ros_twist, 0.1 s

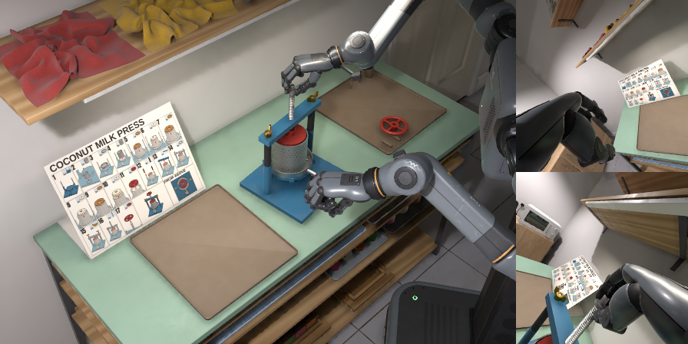R 637 -114 1136, 45 15 -88, 85 24 48, 13, tips 14 31 123, 25 62 124, 6 60 123, -13 41 59. L 490 398 1233, 34 0 -94, -94 0 -34, 24, tips 17 -18 124, 26 -74 125, 6 -44 75, -13 -40 66. Base. Camera 429 1316 2236, 15 -70 -70, -98 -21 0

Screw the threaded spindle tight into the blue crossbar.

right_twist: {linear: {x: -0.001, y: -0.003, z: -0.001}, angular: {x: 0.01, y: 0.05, z: -1.81}}
right_gripper: {position: 0.000}
right_thumb: {thumb_x: 0.002, thumb_y: -0.021, thumb_z: 0.011}
right_index: {index_x: 0.000, index_y: 0.000, index_z: 0.000}
right_middle: {middle_x: 0.000, middle_y: 0.010, middle_z: 0.006}
right_ring: {ring_x: 0.000, ring_y: 0.000, ring_z: 0.000}
left_twist: {linear: {x: 0.000, y: 0.000, z: 0.000}, angular: {x: 0.00, y: 0.00, z: 0.00}}
left_gripper: {position: 0.024}
left_thumb: {thumb_x: 0.000, thumb_y: 0.000, thumb_z: 0.000}
left_index: {index_x: 0.000, index_y: 0.000, index_z: 0.000}
left_middle: {middle_x: 0.000, middle_y: 0.000, middle_z: 0.000}
left_ring: {ring_x: 0.000, ring_y: 0.000, ring_z: 0.000}
cmd_vel: {linear: {x: 0.001, y: 0.000}, angular: {z: 0.01}}
